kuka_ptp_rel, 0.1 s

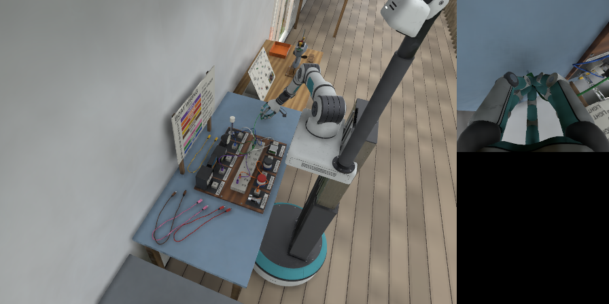R joints 68 93 54 50 51 -135, 425 -492 849, 53 28 -80, 70 38 60, 9, tips 0 -11 145, 10 -3 145, 9 9 145, -9 10 146, -10 -3 145. Torso joints 954. Base. Camera 141 1031 2196, 22 -62 -76, -93 -37 4

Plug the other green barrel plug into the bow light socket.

PTP_REL {A1 1.22, A2 3.20, A3 -4.35, A4 1.28, A5 3.61, A6 -0.89}
GRIP(0.0)
